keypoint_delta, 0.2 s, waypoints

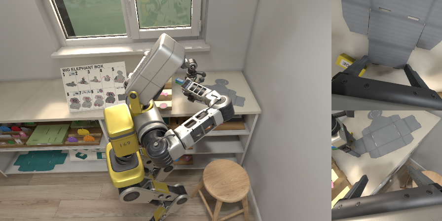R 151 796 969, 33 82 47, 81 0 -58, 110. L 137 911 1226, 0 100 0, -41 0 -91, 102. Base. Camera 923, -4 67 74, 100 5 0

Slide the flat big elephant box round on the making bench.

R500500500 L442500469492500509509500490
